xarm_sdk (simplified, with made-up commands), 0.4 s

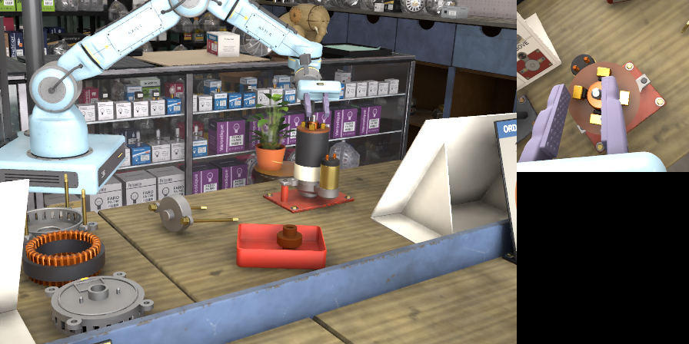R 704 -89 224, 8 -80 -59, -99 -10 1, 31. Base. Camera 615 -1601 527, -2 96 -29, 100 3 3
arm.set_servo_cartesian([704.2, -89.1, 224.0, 179.0, -53.9, -83.4])
arm.set_gripper_position(371)
base.move(0.0, 0.0, 0.0)

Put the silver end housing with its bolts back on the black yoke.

arm.set_servo_cartesian([680.9, -108.7, 257.1, 184.8, -48.5, -89.2])
base.move(-0.1, -0.1, 0.0)
